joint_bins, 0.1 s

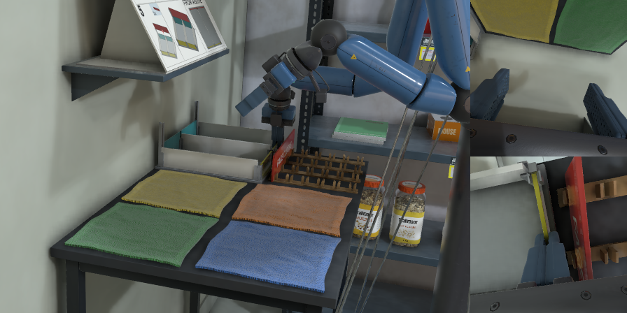R joints 2 0 91 -10 -90 -92, 433 -266 868, 0 -17 -98, -100 -1 0, 4. L joints 12 -27 144 9 -72 -11, 403 250 1098, 71 0 -71, 0 100 1, 94. Torso joints 822. Base. Camera 83 1574 1395, 24 -92 -30, -96 -27 6

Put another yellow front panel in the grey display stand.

128 128 127 128 129 128 11 128 128 128 128 128 128 255 128 128 128 128
